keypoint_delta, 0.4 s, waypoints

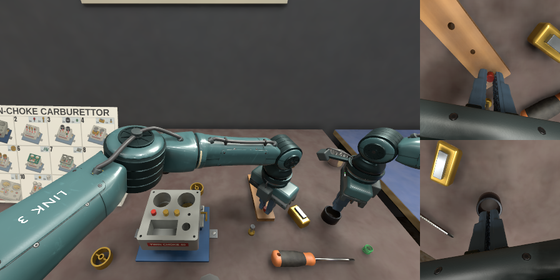R 350 453 308, -1 100 0, 50 0 87, 4. L 160 480 318, 0 100 0, 65 0 -76, 11. Base. Head 0 37. Camera 519, 0 60 80, 100 0 0

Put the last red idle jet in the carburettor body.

R500500500498500496502500504 L500496499497501504503501497 B500500500
